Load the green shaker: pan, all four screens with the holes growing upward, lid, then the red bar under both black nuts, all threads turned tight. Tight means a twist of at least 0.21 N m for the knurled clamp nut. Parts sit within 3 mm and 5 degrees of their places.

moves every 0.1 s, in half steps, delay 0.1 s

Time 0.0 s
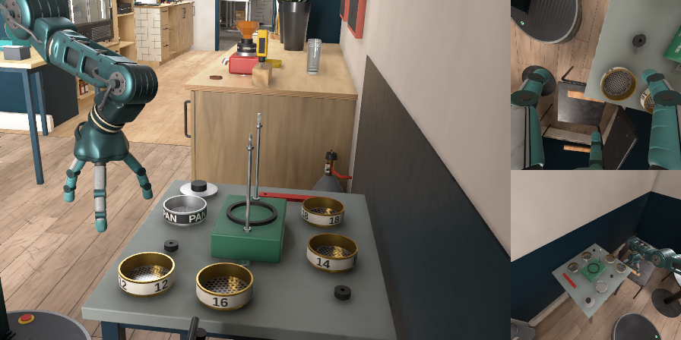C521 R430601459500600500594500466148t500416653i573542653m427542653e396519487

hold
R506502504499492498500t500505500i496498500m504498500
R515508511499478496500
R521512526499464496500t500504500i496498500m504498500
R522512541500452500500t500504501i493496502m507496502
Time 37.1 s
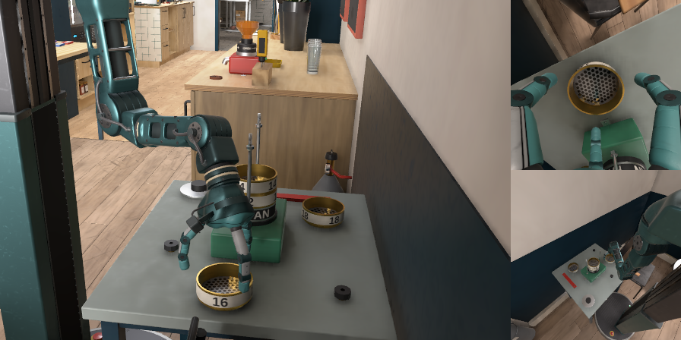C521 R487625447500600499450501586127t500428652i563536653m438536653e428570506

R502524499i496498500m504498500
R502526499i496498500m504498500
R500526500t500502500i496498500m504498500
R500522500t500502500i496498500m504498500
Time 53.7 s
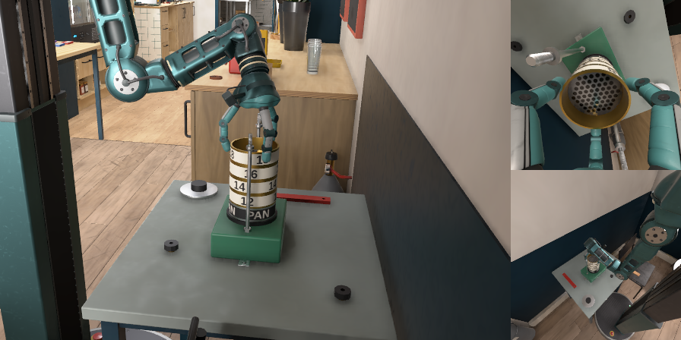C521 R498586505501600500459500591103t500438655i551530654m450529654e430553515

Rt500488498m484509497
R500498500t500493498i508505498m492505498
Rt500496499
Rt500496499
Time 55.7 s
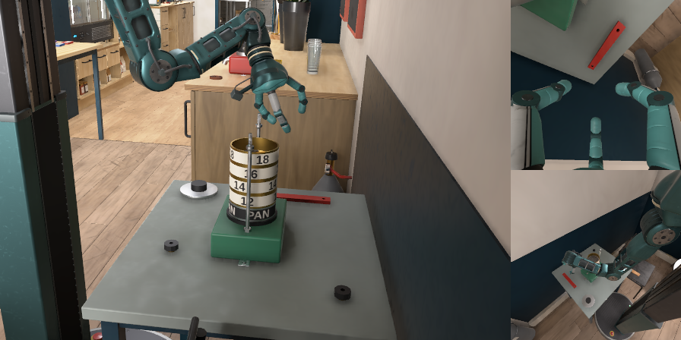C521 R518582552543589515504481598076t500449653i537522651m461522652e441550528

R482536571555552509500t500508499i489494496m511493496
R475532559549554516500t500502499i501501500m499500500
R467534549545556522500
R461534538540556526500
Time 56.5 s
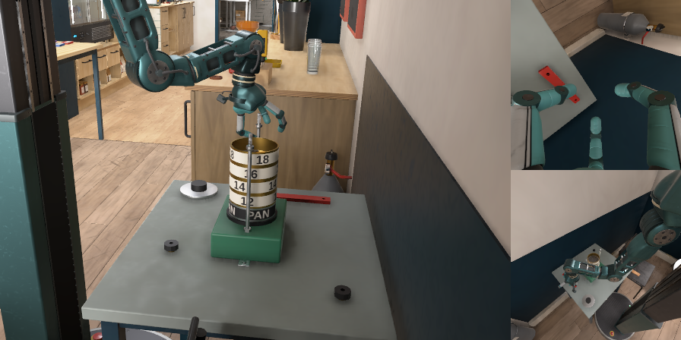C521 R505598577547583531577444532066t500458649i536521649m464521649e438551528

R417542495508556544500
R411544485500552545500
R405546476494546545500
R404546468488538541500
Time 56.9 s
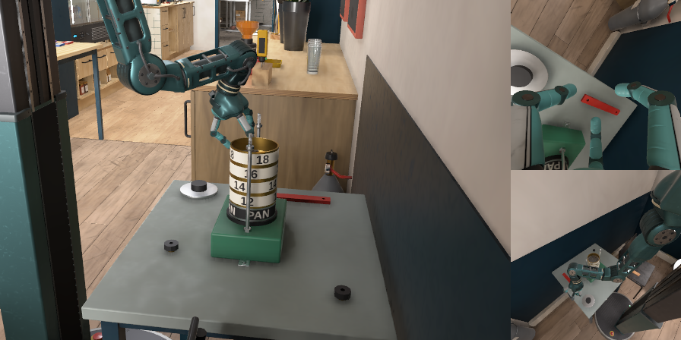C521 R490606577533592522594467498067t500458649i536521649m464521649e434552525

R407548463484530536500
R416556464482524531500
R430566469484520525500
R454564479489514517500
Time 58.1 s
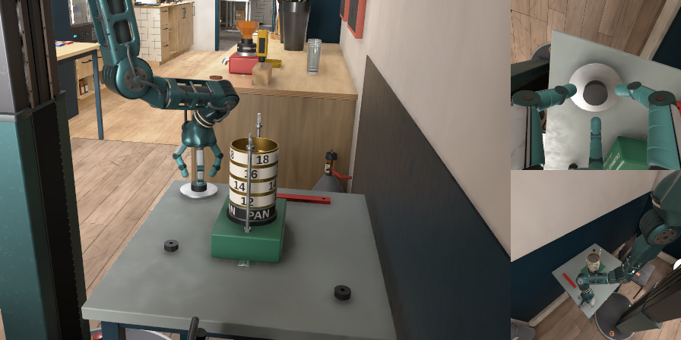C521 R461629566500600499594500466066t500459649i536521648m464521648e427553521

R501520502502500499500t500504493i496498493m504498493
R501526502t500503495i496498493m504498493
R500528500i496497495m504497495
R500526500i496497497m504497497
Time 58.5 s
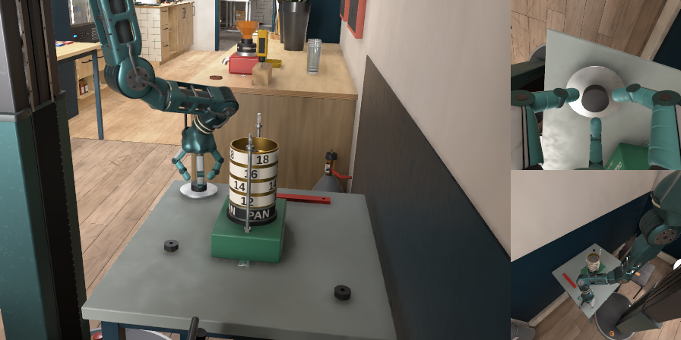C521 R461634566500600500594500466052t500465640i529517639m471517638e428553522

R500522500t500502498i496498499m504498499
R500518500t500503497m504498499
R500510500t500504498i495497500m505497500
Rt500504499i495497500m501500500
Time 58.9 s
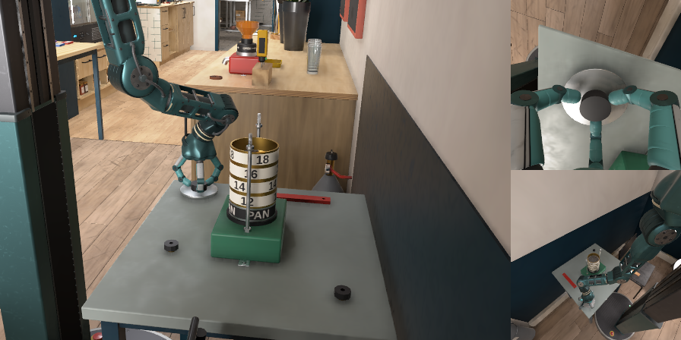C521 R461638566500600500594500466044t500468637i525515637m475515637e430553523

Ri499500500
Rt500500499i497498498m503498498
Rt500503498i493496495m509495495
Rt500504498i491495495m510494495
Rt500505498i491495495
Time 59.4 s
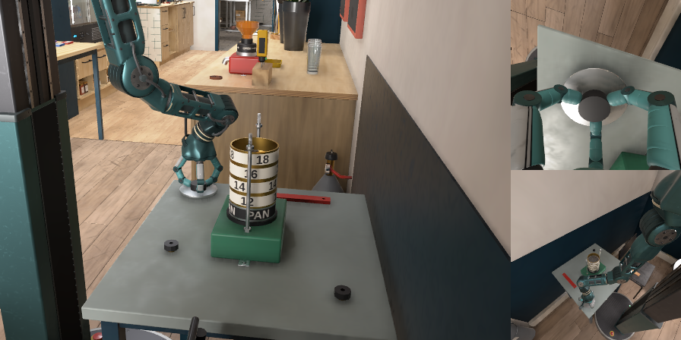C521 R461639566500600500594500466039t500469637i523513636m477513636e430553523

hold
Rt500505498
Rt500506498
R500496500i491495495m509495495
R500482500t500506497
R499466498m509494495
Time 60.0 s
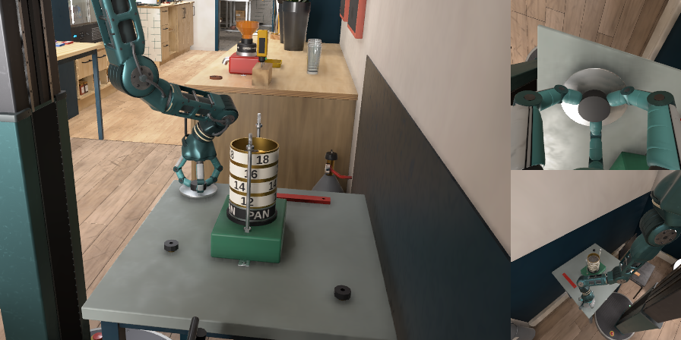C521 R461638566500600500594500466038t500470637i523513636m477513636e430553523

R500442496500506500500
R500422489500514500500t500507497i490494495m510494495
R503406475500528500500i489494494m511493494
R505402462501544502500m511493494
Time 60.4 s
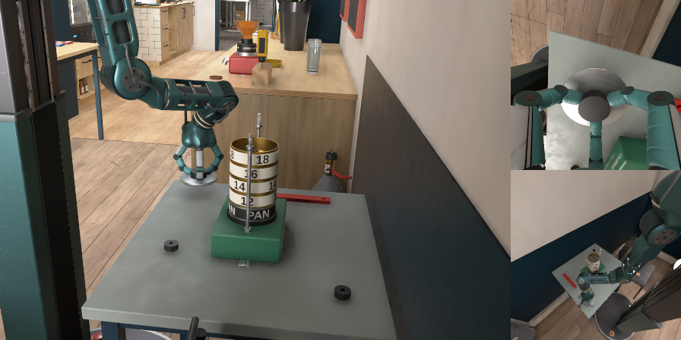C521 R461627565501600500592500461038t500470637i523513636m477513636e426554520

R506408453501558502500m511493494
R508420448498566501500
R508430443498568501500
R508436443500568500500
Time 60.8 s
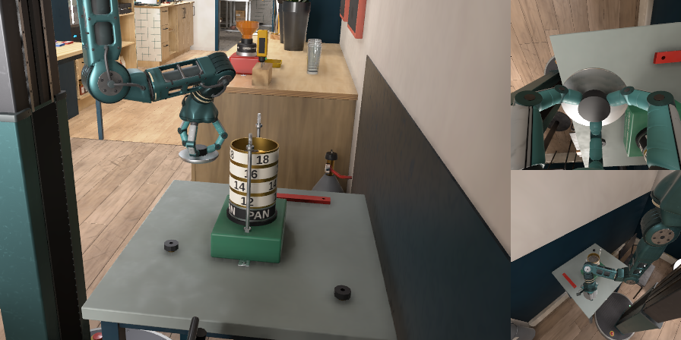C521 R462610557500600501575501434038t500470637i523513636m477513636e416554513

R510440443500568500500
R511442440498568501500
R513444439498570501500
R514444437498570501500
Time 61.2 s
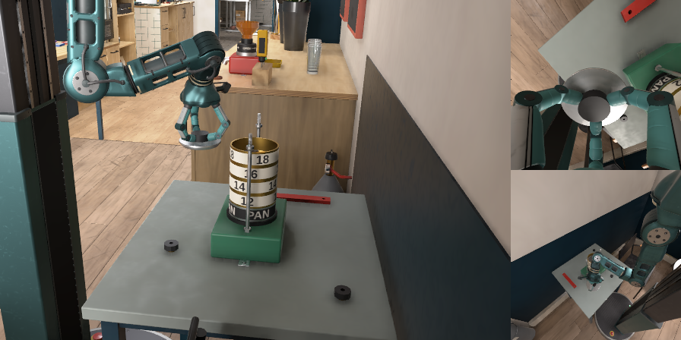C521 R465595544500600501529501404038t500470637i523513636m477513636e408554512

R520446435500568500500
R523450431498566501500
R532452428498568501500
R542452424498566501500
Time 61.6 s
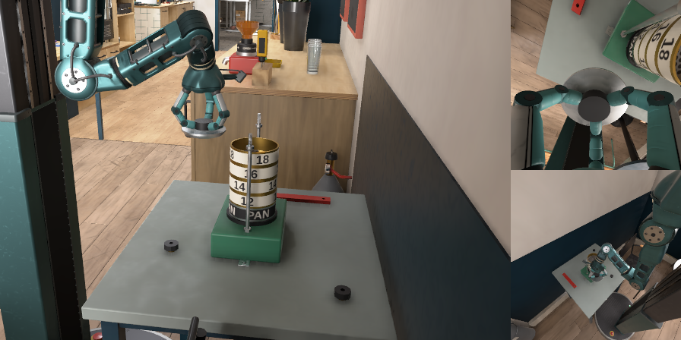C521 R468583530500600501479501402038t500470637i523513636m477513636e405553515

R556458423497558499500
R570466426497546499500
R586478435498532501500t500507496m510493494
R593490445498518501500
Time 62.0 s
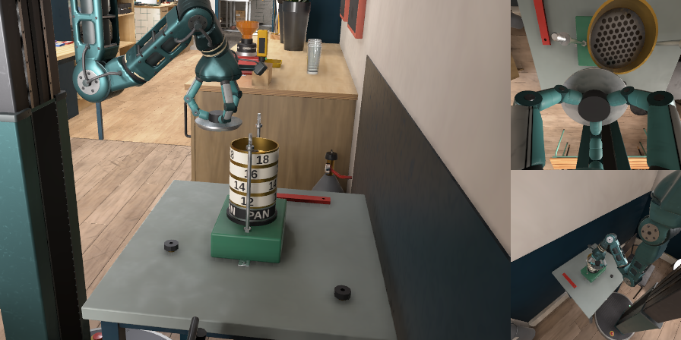C521 R478575516500600501443501418038t500470637i523513636m477513636e417554514

R583508460
R562522472
R534530487499498498500
R511528496499498498500
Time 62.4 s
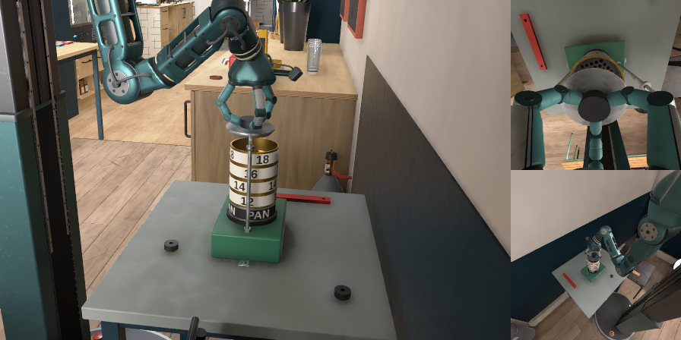C521 R497576505499600501434500425038t500470636i523513636m477513636e432553509

R500516500
hold
hold
Ri490493494m510493494
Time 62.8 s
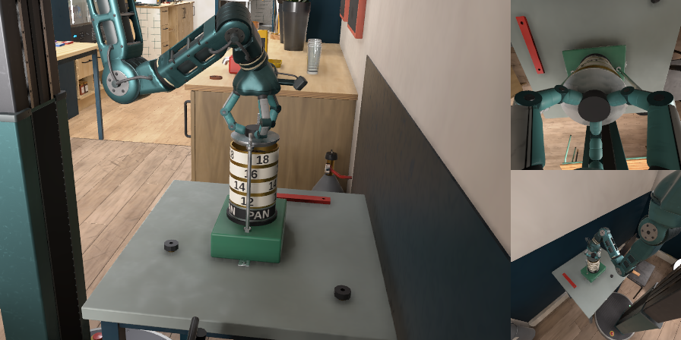C521 R498580504500600500434500425038t500470636i523513636m477513636e432553509

R500502500m510493494
R498504501m510493494
R498506501m510493494
R498508501m510493494
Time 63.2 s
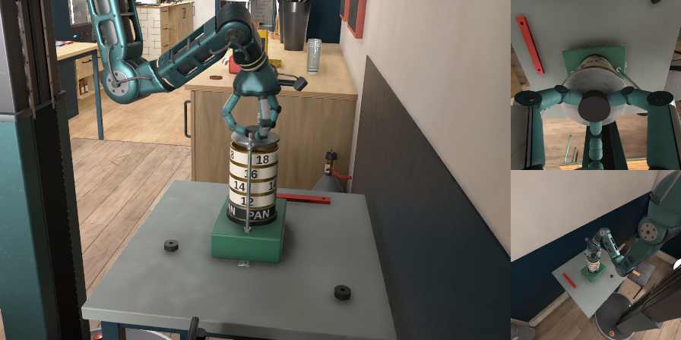C521 R498580504500600500434500425038t500470636i523513636m477513636e431553509

R500510500m510493494
R500510500m510493494
R500510500m510493494
R500510500m510493494
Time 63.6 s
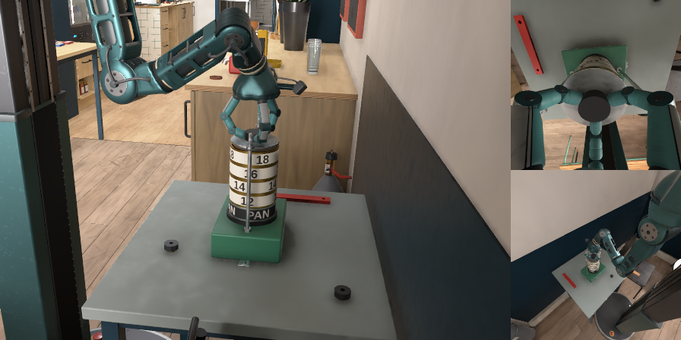C521 R498582504500600500434500425038t500470636i523513636m477513636e430553510

R499510498m510493495
Rm510493495
R500502500i490493495m510493495
Ri490493495m510493495
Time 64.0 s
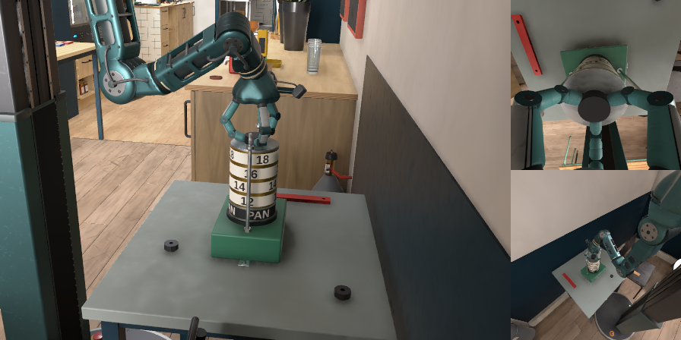C521 R498584504500600500434500425038t500470636i523513636m477513636e430553510

Ri490493495m510493495
Rt500505497i492495496m507494496
Rt500502499i497498499m503498499
R500500500t500499500i501500500m499500500
Rt500499500
Rt500498500i501501500m499501500
Rt500498500i502501500m498501500
R500498500t500496504i506504503m494503503
R500484500i506503504m494503504
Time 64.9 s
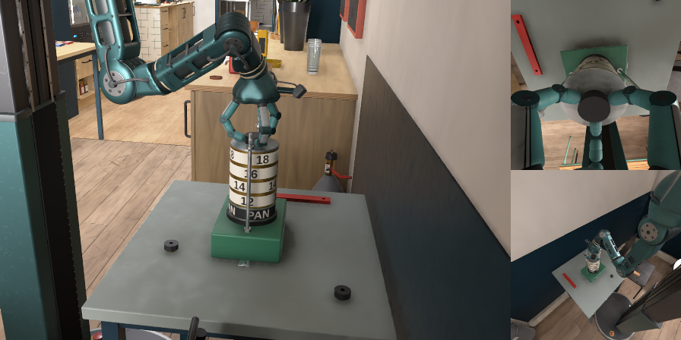C521 R498584504500600500434500425043t500467636i525514636m475514636e430553510

R503466501500498500500t500499502
R516454513500486500500
R534452528500472500500t500501500
R558468546500456500500
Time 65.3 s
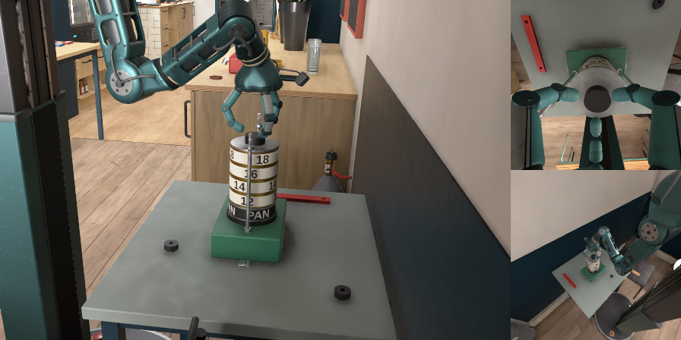C521 R499578505500600500437500422053t500465639i530517640m470517640e433553509

R576492563500442500500
R579512573500434500500
R572524577500432500500
R561532582502432499500
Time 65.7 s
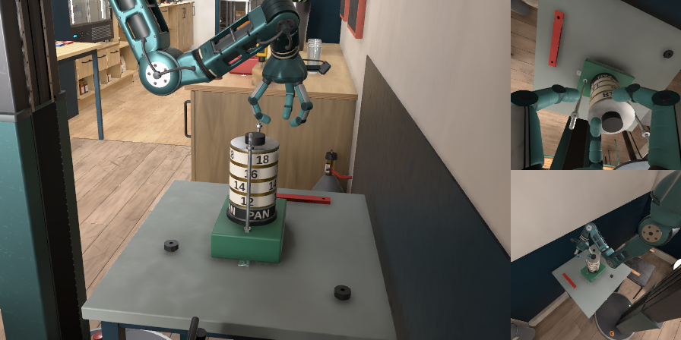C521 R513575517500600500472500404053t500465640i530517640m470517640e450548509

R548540587502434499500
R534546590502434499500
R522550592500434500500
R510548595502432499500
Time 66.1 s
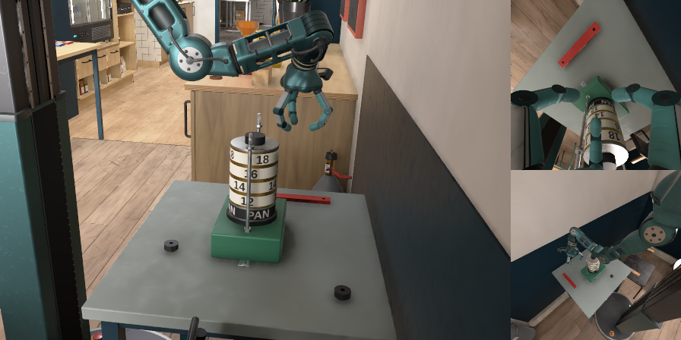C521 R524583535499600500520500402053t500465640i530517640m470517640e464541516

R501544592502432499500
R492538585502436499500
R488532575501442497500
R489524556501454497500
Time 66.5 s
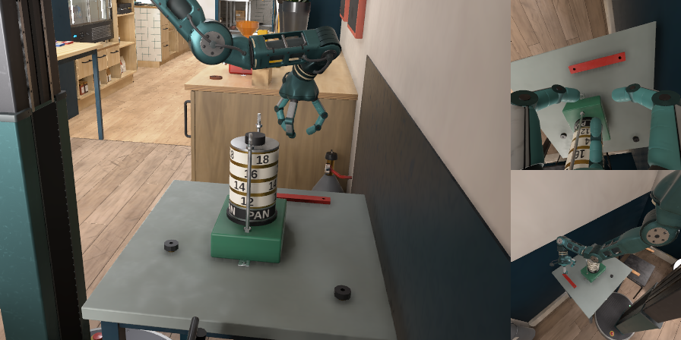C521 R524594556499600500568500427053t500465640i530517640m470517640e472534526

R492516535500470500500
R496506517500484500500
R498502505
hold
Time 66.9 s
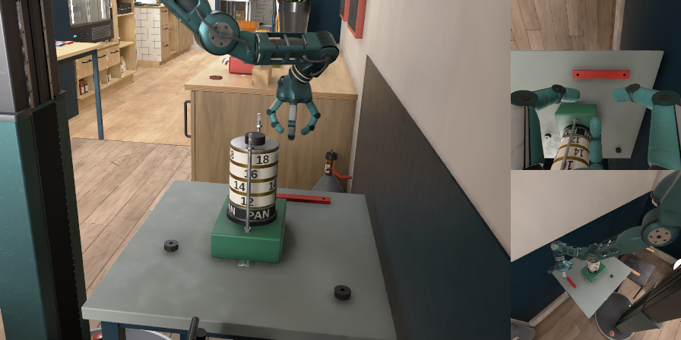C521 R523596563500600500581500442053t500465640i530517640m470517640e475530533

hold
hold
R500506500e502504499
R500520500e502518499
R500534500e502532499
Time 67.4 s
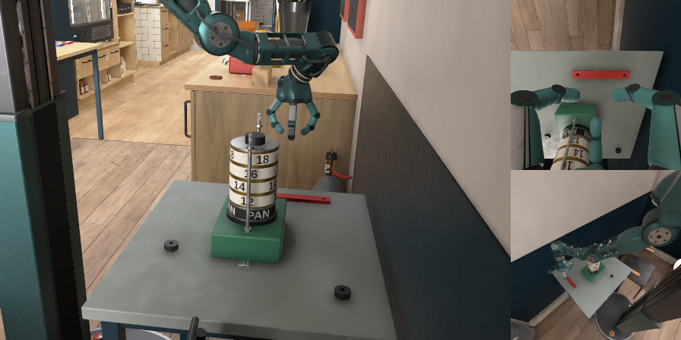C521 R523597563500600500581500441053t500465640i530517640m470517640e475530533

R502546499e502538499
R502548499e503538501
R500544500e502538499
R500540500e500538500
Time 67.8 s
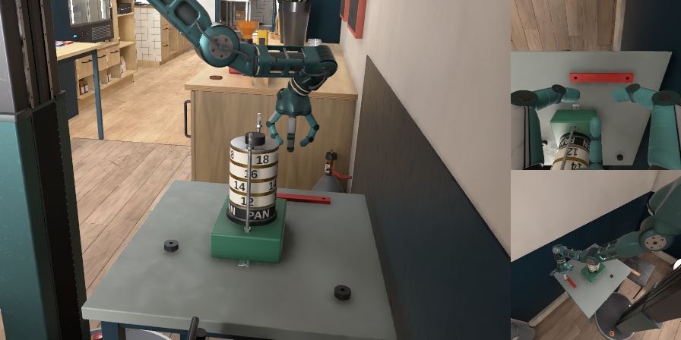C521 R523606563500600500581500441053t500465640i530517640m470517640e475537533

R500538500e500540500
R500538500e500542500
R500540500e500542500
R500540500e500542500
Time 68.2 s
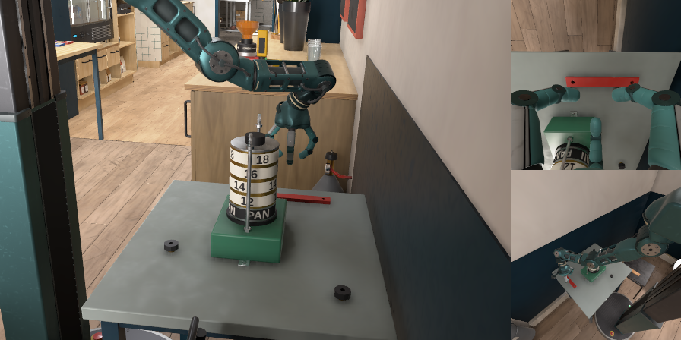C521 R523614563500600500581500441053t500465640i530517640m470517640e475545533

R500542500e500542500
R500542500e500542500
R500540500e500542500
R500538500e500542500
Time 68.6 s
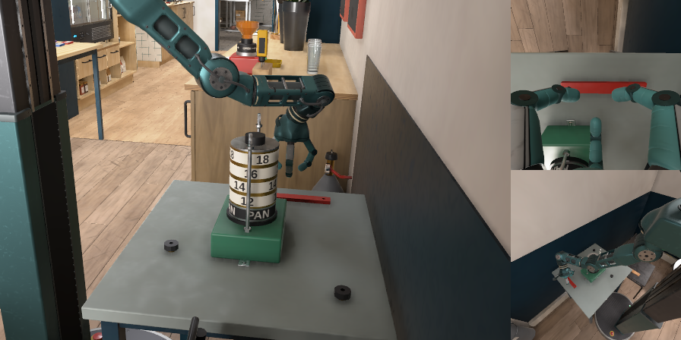C521 R523623563500600500581500441053t500465640i530517640m470517640e475554533

R500534500e500542500
R500524500e499538498
hold
hold
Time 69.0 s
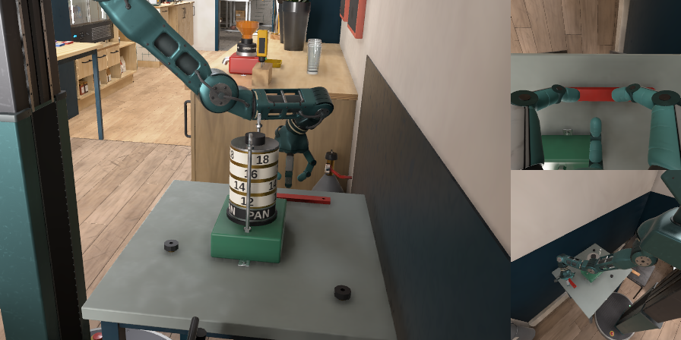C521 R523630563500600500581500441053t500465640i530517640m470517640e475563533

hold
hold
hold
R500506500
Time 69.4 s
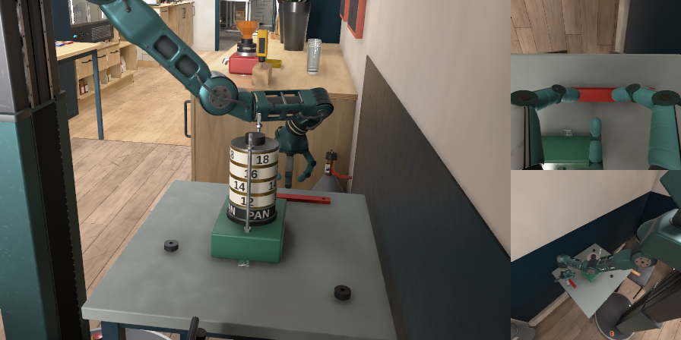C521 R523630563500600500581500441053t500465640i530517640m470517640e475564533

R500514500
R500522500
R499526498
R501530497500502500500
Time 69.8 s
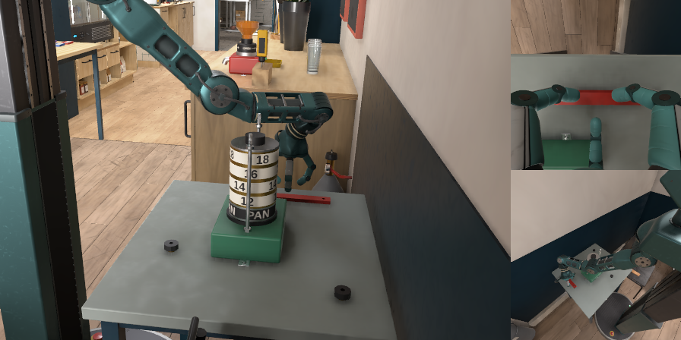C521 R523634563500600500581500441053t500465640i530517640m470517640e475563533

R501532497
R500530500
R500528500
R500522500
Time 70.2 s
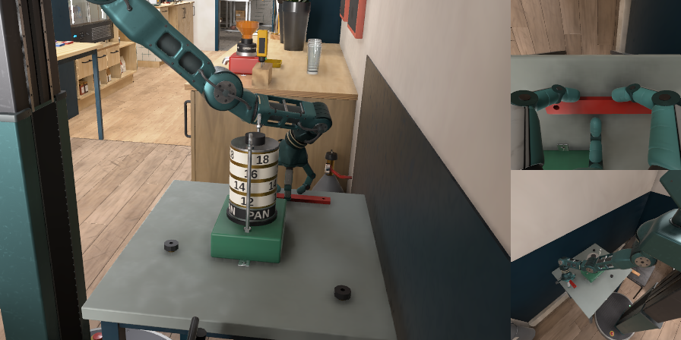C521 R523639563500600500580500441053t500465640i530517640m470517640e478561533

R500516500
R498512501
R497512499t500499501
hold
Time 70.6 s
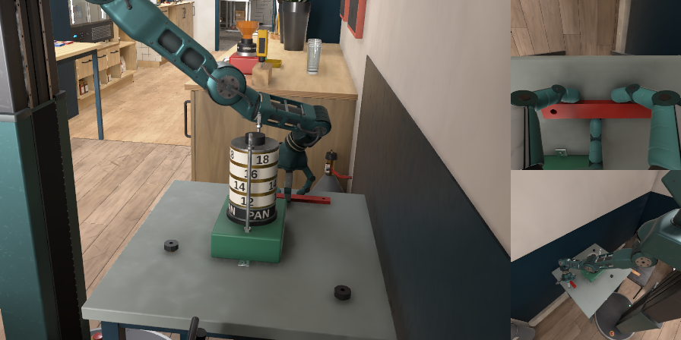C521 R523642563500600500580500441052t500466639i530517639m470517639e480558534

hold
Rt500505497i496498497m505497497
hold
Rt500504498i496498498
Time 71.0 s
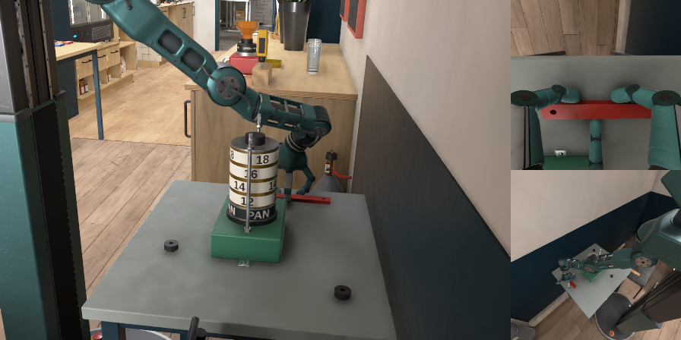C521 R523642563500600500581500441047t500468637i528516638m472516637e480558534

Ri496498500m504497500
Ri496498500m500500501
Rt500501500i496498500
Rt500503500i501500500
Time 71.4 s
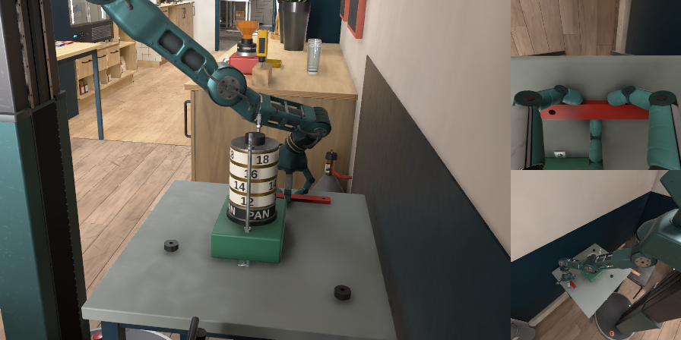C521 R523642563500600500581500441041t500470636i524514636m475514636e480558534

Rt500505500m499501500
hold
Rt500504500
hold
Rt500499500i498499500m502499500
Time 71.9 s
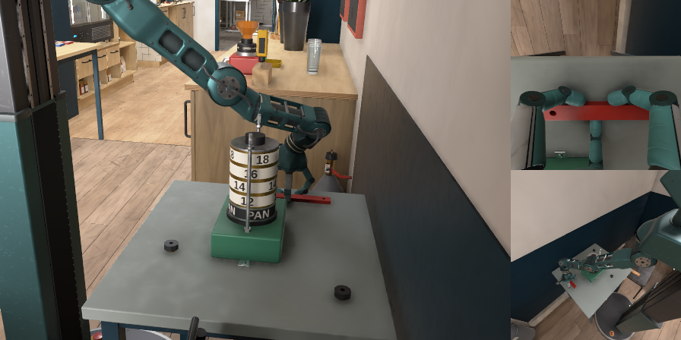C521 R523643563500600500581500441039t500475636i524514636m474515636e480558534

Rt500504498i491495496m509495496
Rt500508495i486492492m515492492
Rt500510494i486492491m516491491
Ri489494493
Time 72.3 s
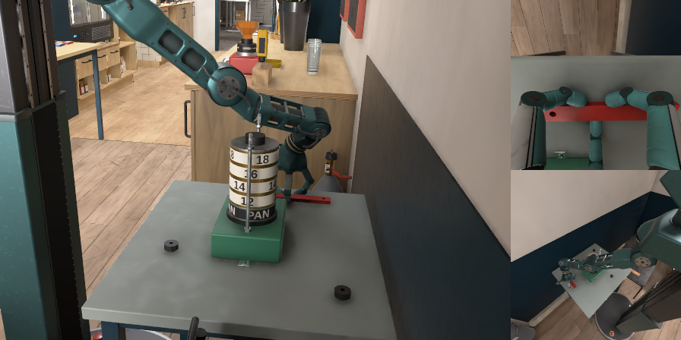C521 R523643563500600500581500441034t500477635i520512635m475514635e480558534

Ri489494492
Ri490494493
hold
R499500498
R500490500e504484500
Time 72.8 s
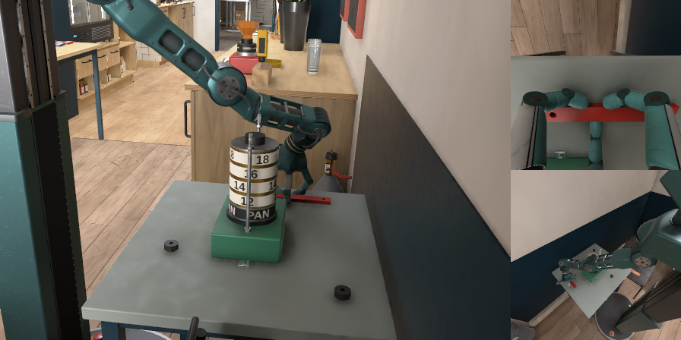C521 R523643563500600500581500441030t500480633i517510633m474515635e480558534

R500476500e504468500
R500460500e502456499
R499450498t500505497i492495494e497458499
R500440500e492464497
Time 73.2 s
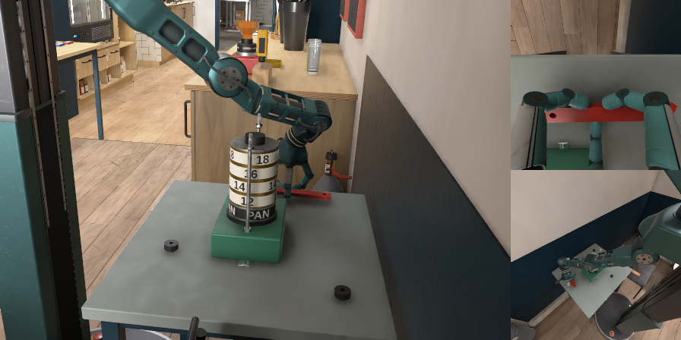C521 R523638563500600500581500441030t500480633i517510633m474515636e480553534

R498442501e492466497
R498448501e496460500
R500454500e502452499
R502454499e502454499
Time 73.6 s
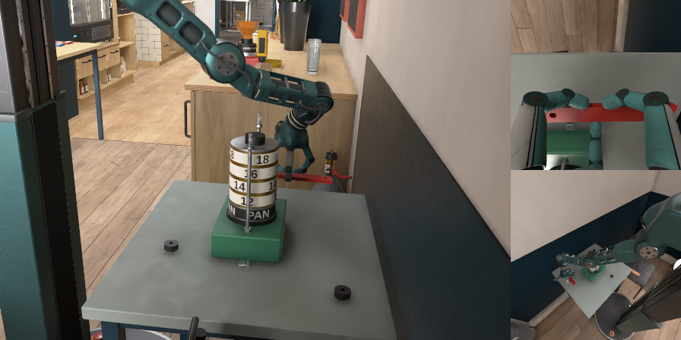C521 R523625563500600500581500441030t500480633i517510633m474515636e478545533

R500454500e500456500
R500456500e503454501
R500456500e503454501
R500454500e500456500
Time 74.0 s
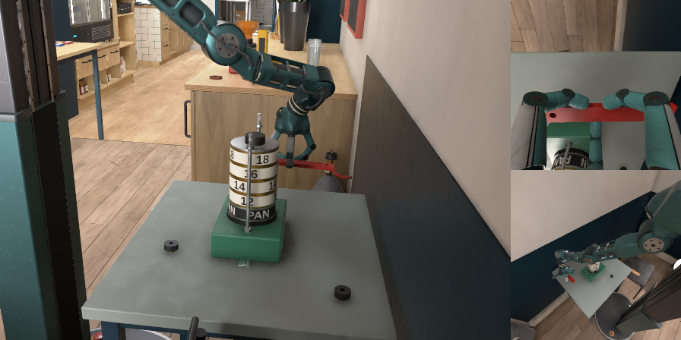C521 R523616563500600500581500441030t500480633i517510633m474515636e479535534

R500454500e500456500
R500456500e502456499
R500462500e505450502
R500476500e510450503
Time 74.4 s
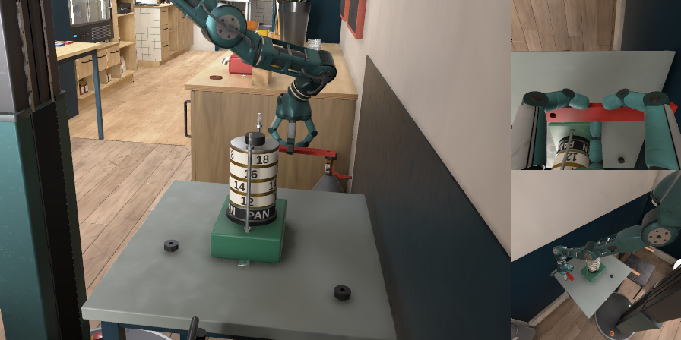C521 R523607563500600500581500441030t500480633i517510633m474515636e479526534

R500488500e510470503
Re503494501
hold
hold
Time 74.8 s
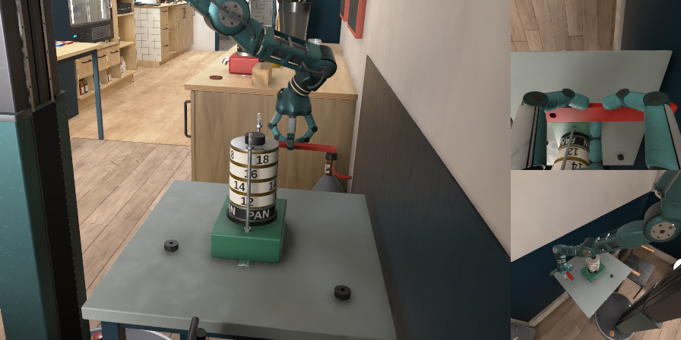C521 R523605563500600500581500441030t500480633i517510633m474515636e480519534

hold
R500480496500504500500
R502460489500510500500
R505444468500528500500
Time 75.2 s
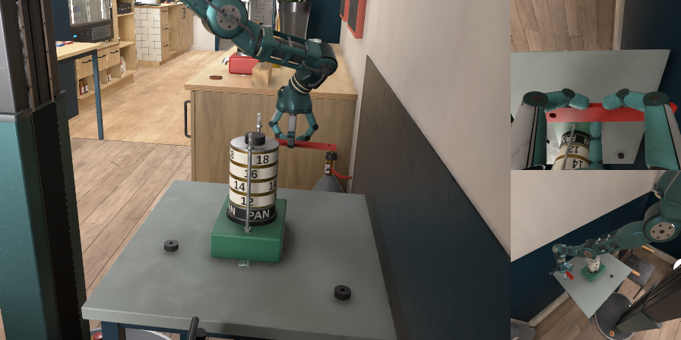C521 R523603563500600500580500440030t500480633i517510633m474515636e479521533

R507436446500546500500
R507438429500560500500
R507442422500566500500
R503446418500568500500
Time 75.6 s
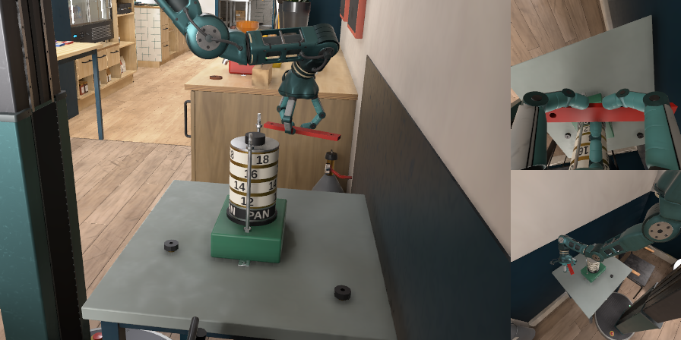C521 R524590551500600500554500416030t500480633i517510633m474515636e470531525

R498446417500568500500
R488448419500568500500
R480450420498568501500
R465452419498568501500
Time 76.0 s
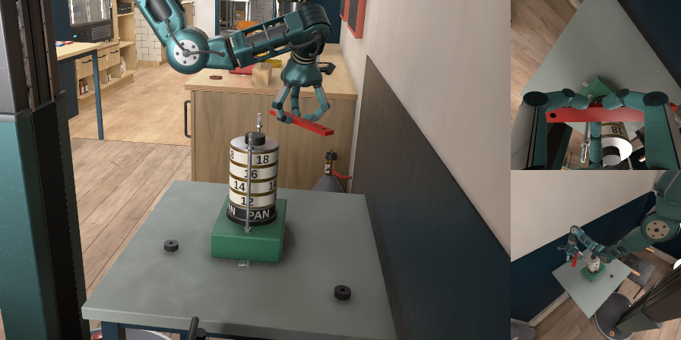C521 R523579533500600501507501400030t500480633i517510633m474515636e462537515

R450454420500566500500
R437458424500562500500
R428464429498558501500
R430482441498548501500
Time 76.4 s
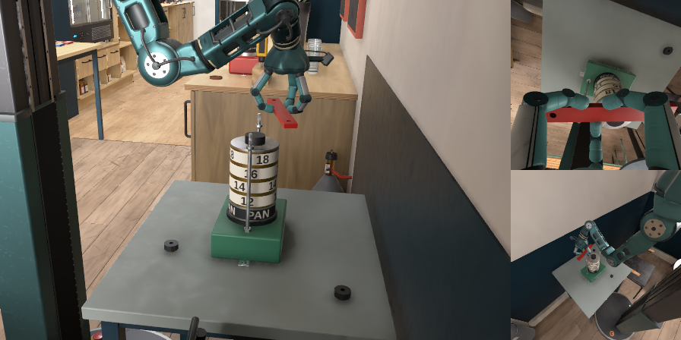C521 R512569517500600501461501408030t500480633i517510633m474515636e450543510

R441500456498536501500
R464516473499520503500
R485524489
R499518498498500501500
